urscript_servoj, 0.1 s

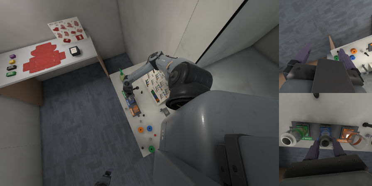R joints 20 55 -61 81 -50 -27 45, 325 -400 145, -2 -1 -100, -77 63 0, 44. L joints -20 2 -3 122 3 -103 1, 315 235 314, 0 0 -100, 0 -100 0, 94. Torso joints 762. Base. Head -80 66. Camera 170 -58 1072, 7 -40 -91, -98 -18 0
servoj([0.3436, 0.9596, -1.0666, 1.4109, -0.8642, -0.4795, 0.7833]) # right
rq_move(135) # right
servoj([-0.3417, 0.0317, -0.0576, 2.1335, 0.0477, -1.7907, 0.0184]) # left
rq_move(0) # left
set_torso([0.762])
set_base([0.000, 0.000, 0.0000])
set_head([-1.3942, 1.1529])

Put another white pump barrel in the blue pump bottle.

servoj([0.3518, 1.0090, -1.0750, 1.4960, -0.8937, -0.4873, 0.8417]) # right
servoj([-0.3432, 0.0316, -0.0568, 2.1323, 0.0476, -1.7885, 0.0176]) # left
set_base([0.000, 0.000, -0.0001])
set_head([-1.3924, 1.1528])
